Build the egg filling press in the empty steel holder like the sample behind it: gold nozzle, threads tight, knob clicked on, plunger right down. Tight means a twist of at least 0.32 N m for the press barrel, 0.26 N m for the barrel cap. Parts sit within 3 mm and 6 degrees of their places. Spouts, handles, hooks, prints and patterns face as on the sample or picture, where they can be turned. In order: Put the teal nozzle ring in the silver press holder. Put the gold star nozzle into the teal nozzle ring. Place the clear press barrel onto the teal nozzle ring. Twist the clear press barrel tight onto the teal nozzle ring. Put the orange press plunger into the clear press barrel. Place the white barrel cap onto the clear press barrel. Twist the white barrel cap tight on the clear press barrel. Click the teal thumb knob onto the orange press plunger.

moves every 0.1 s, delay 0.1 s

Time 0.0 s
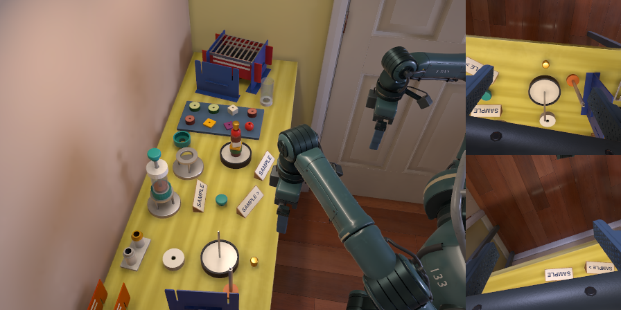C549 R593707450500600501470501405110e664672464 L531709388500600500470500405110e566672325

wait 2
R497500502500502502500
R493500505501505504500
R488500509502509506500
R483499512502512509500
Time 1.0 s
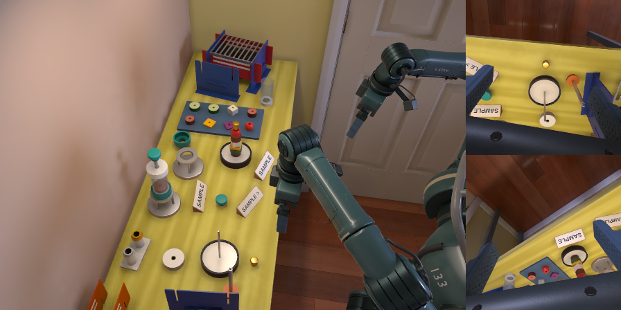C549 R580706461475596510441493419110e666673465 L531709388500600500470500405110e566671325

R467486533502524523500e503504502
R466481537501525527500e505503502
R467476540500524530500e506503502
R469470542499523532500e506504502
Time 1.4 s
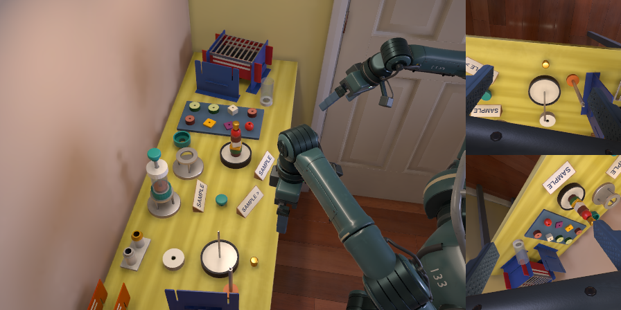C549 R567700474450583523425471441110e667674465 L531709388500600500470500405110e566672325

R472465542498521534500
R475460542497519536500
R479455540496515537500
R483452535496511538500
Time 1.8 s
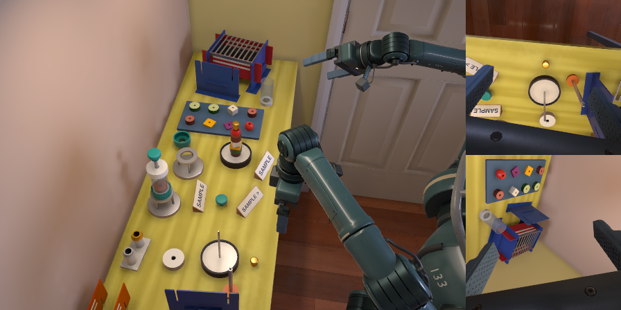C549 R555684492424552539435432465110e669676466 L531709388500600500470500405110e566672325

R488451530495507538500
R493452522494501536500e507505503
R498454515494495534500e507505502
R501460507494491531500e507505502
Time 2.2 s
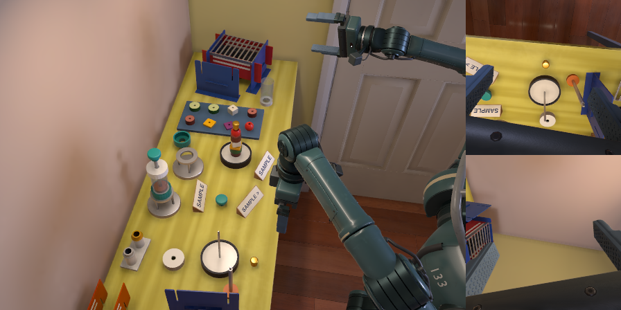C549 R551663504410510542478405476110e671678468 L531709389500600500470500405110e566671325

R503466499494486527500e506506502
R505474491494481522500e506506503
R507482486493478517500e506507504
R509492481493476511500e505507504
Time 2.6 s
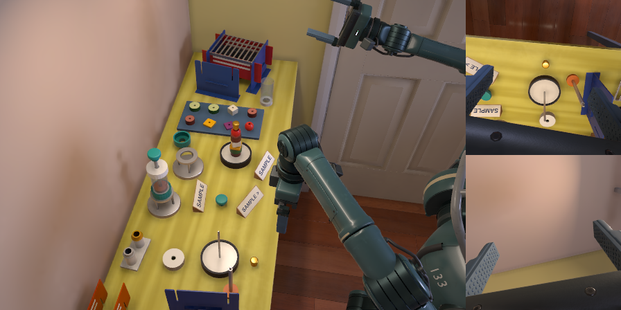C549 R552650502405478521519403485110e674680469 L531709388500600500470500405110e566672325

R509503478492474505500e505507503
R511511477492474500500e504506503
R512519477492475495500e504506503
R514526477492476490500e504505502
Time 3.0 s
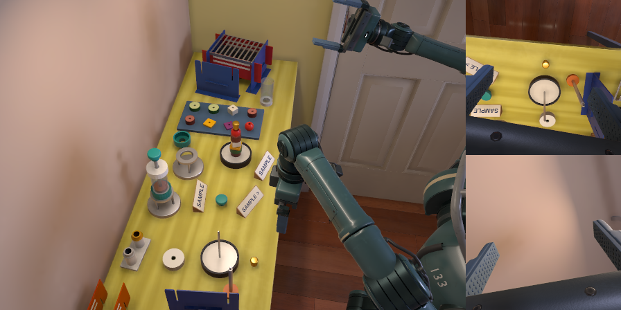C549 R557654492404475484524403509110e677684470 L531709388500600500470500405110e566672325

R515531479491477486500e503504502
R517534482491479483500e502504502
R518536485492481481500e502504502
R519536487492484481500e502504502
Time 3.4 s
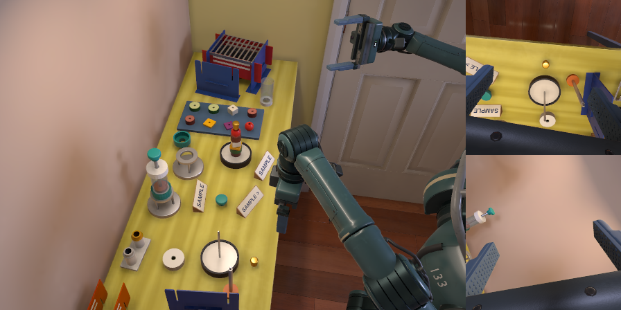C549 R565669484410494457495403525110e678686471 L531709388500600500470500405110e566672325

R519534489493487480500e502503502
R519532491493489480500e501503502
R518529494494491482500e501503501
R517525496495492484500e500502501
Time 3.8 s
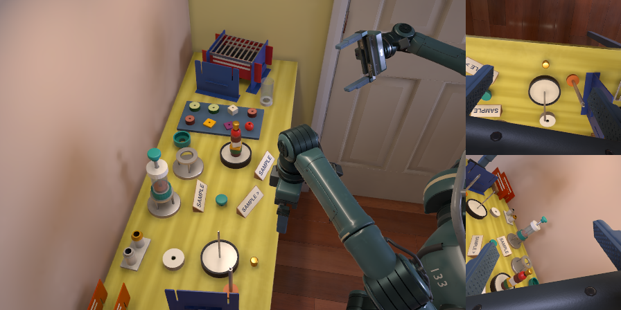C549 R573683480420513442463412531110e680687472 L531709388500600500470500405110e566672325

R515521497496494486500e500501501
R512516498497496489500e501501501
R509512498498497492500e501501501
R505507499499498495500e500501500
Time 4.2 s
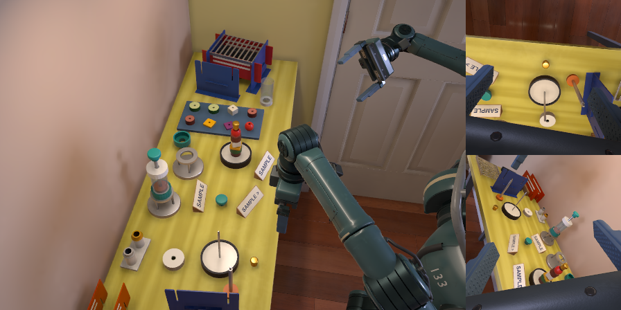C549 R579690479427523436446422533110e680688472 L531709388500600500470500405110e566671325

R502503500
R500501500500500499500
R500500500
hold
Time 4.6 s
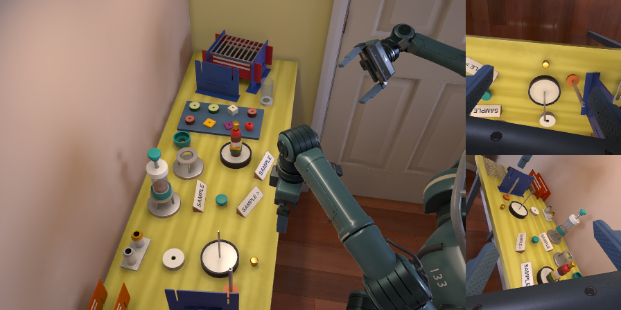C549 R579691479428525435444424532110e680688472 L531709388500600500470500405110e566672325

hold
R500498500 L500498500
R500493500e501493500 L500493500e500492500
R500486500e501486501 L500486500e500484499
R500480500e500480500 L500480500e500479500
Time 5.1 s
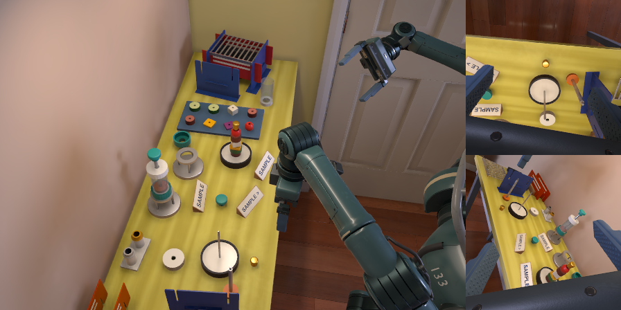C549 R579688479428525435444423532110e680685472 L531705389500600500470500405110e566668325

R500476500e499478499 L500476500e500479501
R500474500e499477499 L500474500e500479502
R500476500e500478499 L500476500e500479501
R500478500e500478500 L500478500e500479500
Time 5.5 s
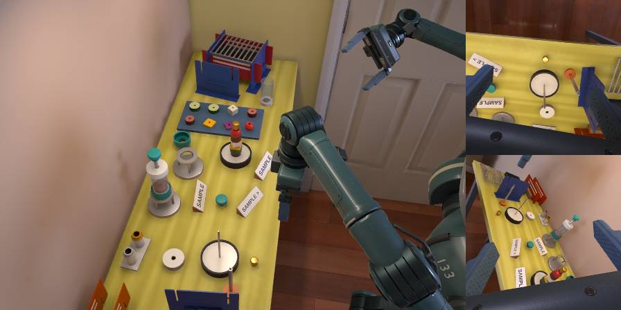C549 R579677479428525435444424533110e679675472 L531694388500600500470500405110e566659325

R500480500e500479500 L500480500e500479500
R500480500e500479500 L500480500e500479500
R500480500e500480500 L500480500e500479500
R500480500e500480500 L500480500e500480500
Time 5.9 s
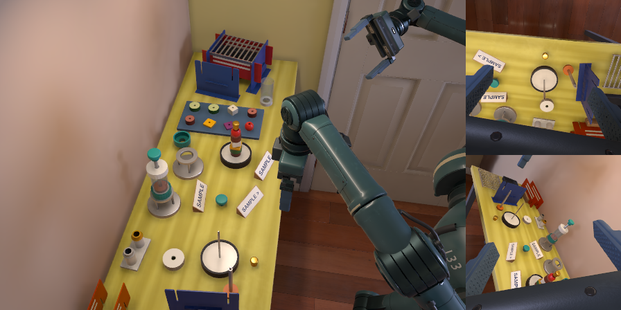C549 R579669479428525435444423532110e679668472 L531687388500600500470500405110e566652325

R500481500e501481500 L500481500e500480500
R500481500e501481500 L500481500e500480500
R500480500e500480500 L500480500e500480500
R500480500e500480500 L500480500e500480500
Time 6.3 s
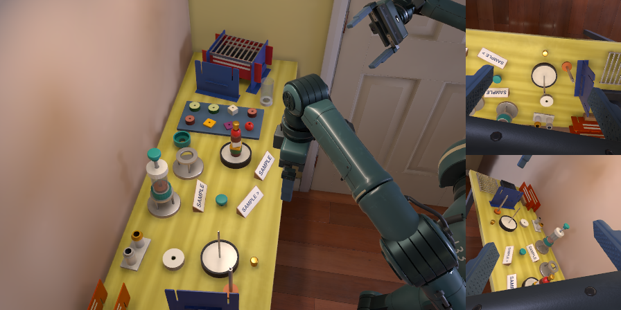C549 R579659479428525435444423533110e680657472 L531677388500600499470500405110e567641325

R500482500e501481500 L500482500e499480499
R500487500e502483501 L500487500e499481498
R500494500e501490501 L500494500e499488498
hold
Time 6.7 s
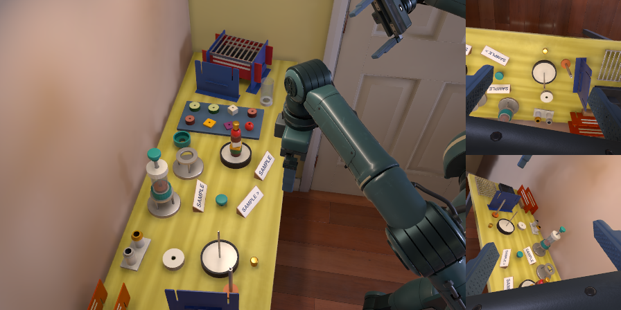C549 R579654479428525435444423532110e680651472 L531671388500600500470500405110e566635325

hold
hold
hold
R500502500500503500500 L497502498500497500460
R501506500499506501500e510496490 L494505495500494500460
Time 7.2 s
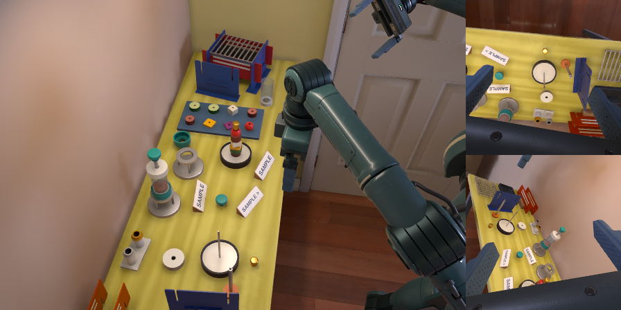C549 R579654479428525436445423533110e681651472 L531671388500600500470500404110e566634324

R502510500499510503500e515493484 L490508490500491500460
R502513501498513504500e519492480 L487510487500488500460
R503515501497515504500e520495480 L485512486500485500460
R504517502496515505500e522502483 L484513486500484500461
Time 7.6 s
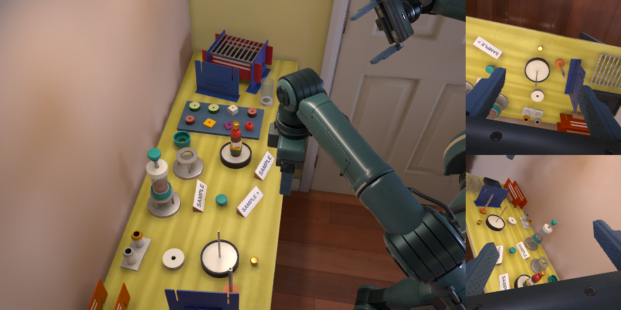C549 R580659480417520448454422543110e688648464 L527675384500600499486500401075e564635321

R504517502495515507500 L484513485500484500500
R504517502495514508500 L484513485500484500500
R504516501494513508500 L484513484500484500500e490507487
R505516501493513509500 L483514484500484501500e489508487
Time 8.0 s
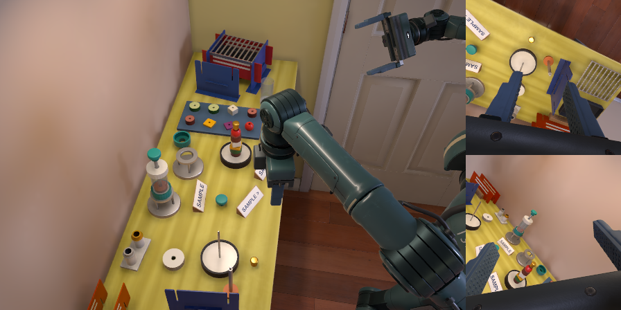C549 R582666480406507466474422557110e699655460 L520681377501600500510500401041e561636316

R504516501493512510500 L483514485500484501500e490508488
R503516500494511510500 L484513485500484500500e489509488
R495517498496509508500 L484513485500484500500e488511488
R485518494498507504500 L484514484500484500500e489511488
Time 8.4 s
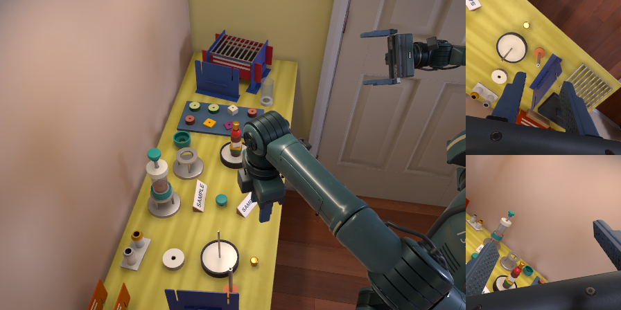C549 R583673481402490484497426567110e706671462 L513687371500600500534500406041e556640310

R472519490501506498500 L484514485500484500500e491509490
R463520487504505494500 L483513485500484500500e491510490
R457521486506504492500 L483513485500484500500e491511490
R454522486506504490500 L483514484500483500500e492510491
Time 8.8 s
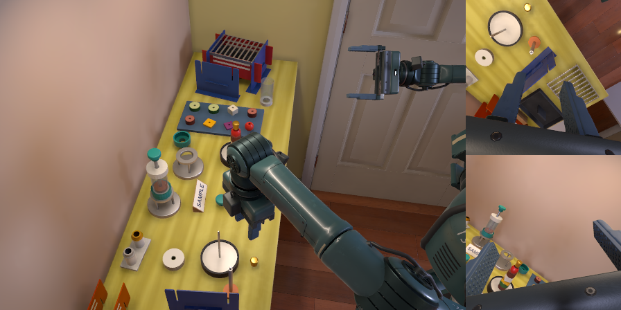C549 R570682476401493492500424565110e697685475 L506693364500600500556500417041e552645306

R454522485507504489500 L484514485500484500500
R454522485507504489500 L484513484500484500500
R454521486507505490500 L484513484500484500500e492512492
R454521486507505490500 L484514485500484500500e492513492
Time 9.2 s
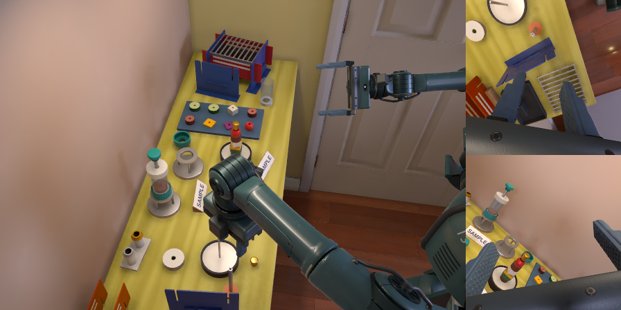C549 R550691469400509497491418557110e674694489 L498699357500600500575500433041e549649302

R457521485507504489500 L484513486500485501500e494510495
R462520486506503488500 L486511487500487501500e494509495
R471516486505502487500 L490509490500490500500e494509496
R479512486505501486500e460495502 L493506493500492500500e495508497
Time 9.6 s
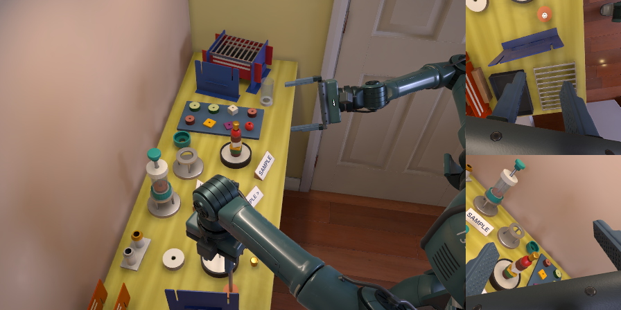C549 R534699464403523503482415550110e656691493 L493704352500600500586500449041e547653300

R489509486504500484500 L496503496
R497508486503499482500
R501505486503498482500
R502506486503498482500
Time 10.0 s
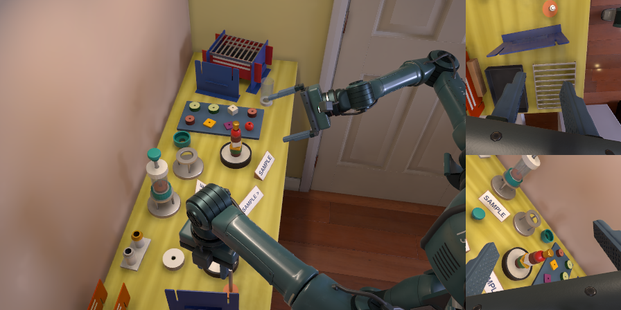C549 R528704457412548506459420544110e638686492 L491705350500600500590500455041e546655299

R502506486503498482500
R502505486503498483500
R502504487502498483500
R501504488502498485500
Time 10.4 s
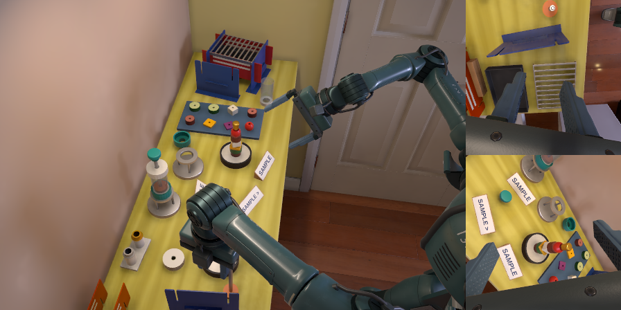C549 R529706450428569506438432539110e628681490 L491705350500600500589500455041e546655299

R501503491501498488500
R501502494501499492500
R501500497500499496500
hold
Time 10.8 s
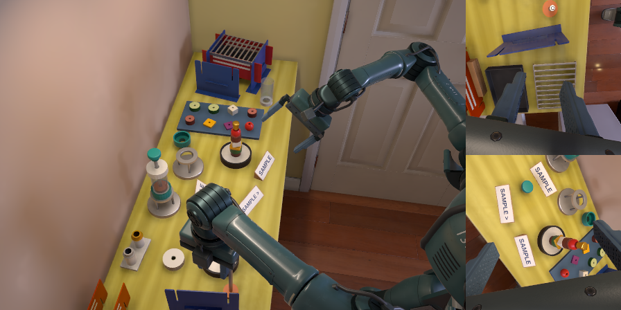C549 R529707447439579505428442537110e622678488 L491705350500600500589500455041e546655299

R500500500500500500500
hold
hold
B502498501
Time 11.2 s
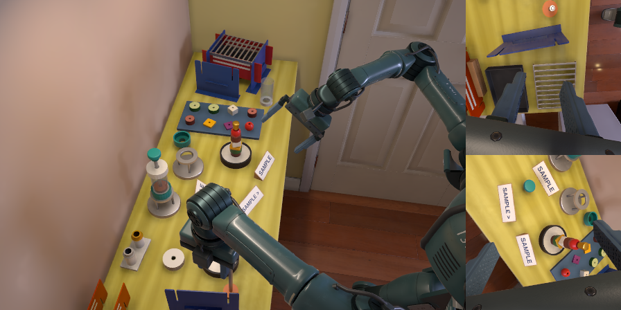C549 R530707447440580505427443536110e622678487 L491705350500600500589500455041e546655299

B504495503
B507491505
B511487506
B514483508
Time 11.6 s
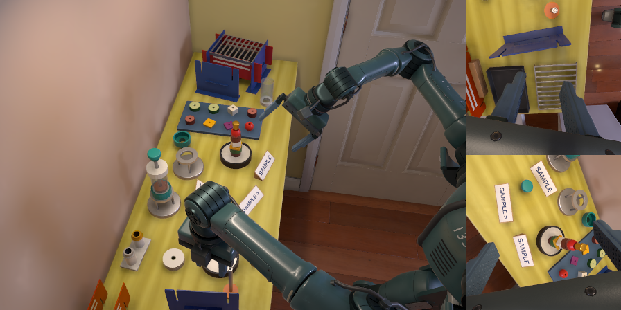C549 R527707449440580504426443535110e618678491 L489705352500600500590501456041e545655302

B517480510
B519477512
B521474513
B523471514
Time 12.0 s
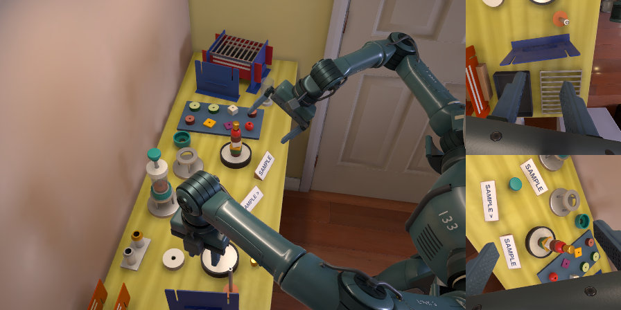C549 R520707456440580503425443533110e612678499 L485705358500600500591500459041e543655308

B526469515
B528467517
B530466518
B531464519
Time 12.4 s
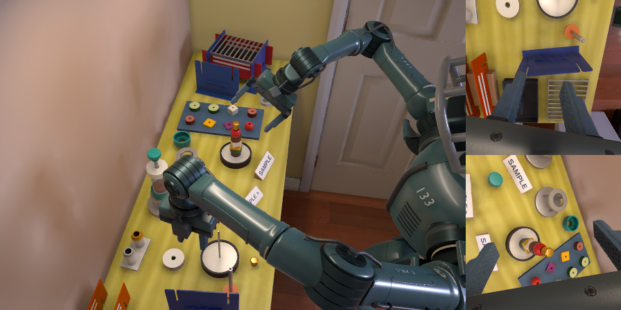C549 R508707467440580500424443530110e599678513 L478705367500600500593500463041e539655320

B531463519
B531462519
B532462519
B532462519
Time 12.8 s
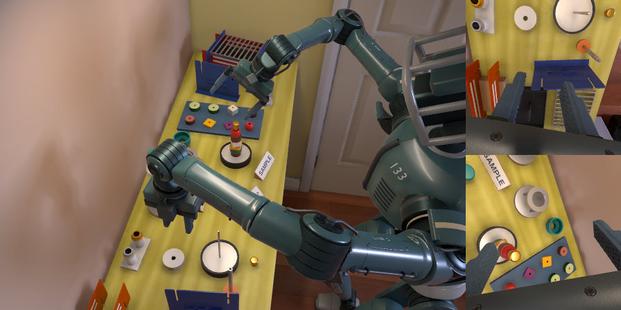C549 R494707478440580496422443525110e581678530 L470705377500600500595500469041e533655333

B531463519
B531463519
B530464518
B528466517
